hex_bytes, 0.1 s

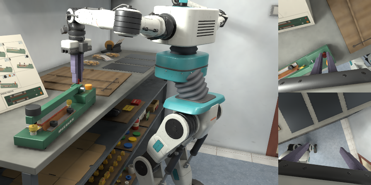R 239 230 1913, 0 100 0, 73 0 69, 128. L -241 322 1150, 0 100 0, 53 0 85, 17. Base. Camera 428, 2 30 95, 100 -5 0

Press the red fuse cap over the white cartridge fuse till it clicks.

80080080080080080000080180080F800800800FFF800800800
